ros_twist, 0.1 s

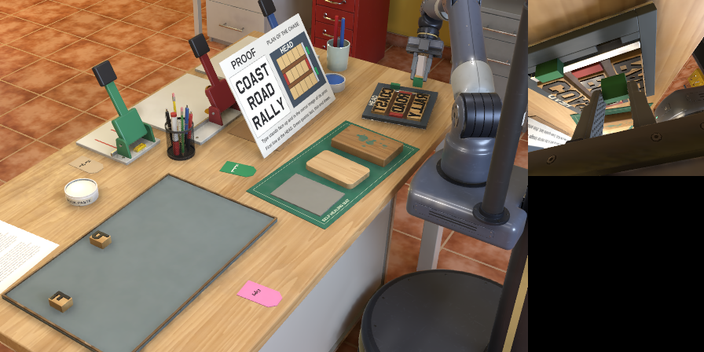R 370 -372 81, -14 59 -80, -97 -23 1, 29. Base. Camera -407 1691 1189, 45 -68 -57, -83 -55 0

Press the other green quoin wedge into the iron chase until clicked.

twist: {linear: {x: -0.003, y: -0.064, z: -0.012}, angular: {x: 0.12, y: 0.04, z: 0.00}}
gripper: {position: 0.020}
cmd_vel: {linear: {x: 0.000, y: 0.000}, angular: {z: 0.00}}
